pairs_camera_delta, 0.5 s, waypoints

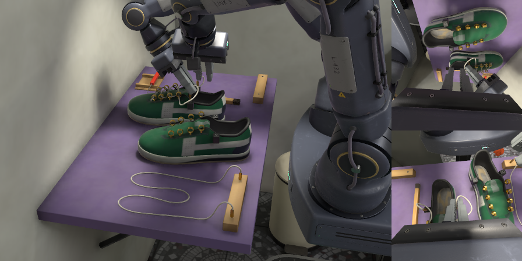R -10 -108 1144, 56 76 33, -21 52 -83, 5. L 19 -126 1017, 10 51 86, -98 -12 18, 13. Base. Camera 645, 0 -84 -54

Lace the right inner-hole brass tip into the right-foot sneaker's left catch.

R: position x=+0 y=+6 z=+4 rotation rx=+0.0 ry=-0.1 rz=+0.0 grip=-5 | L: position x=+0 y=+0 z=+0
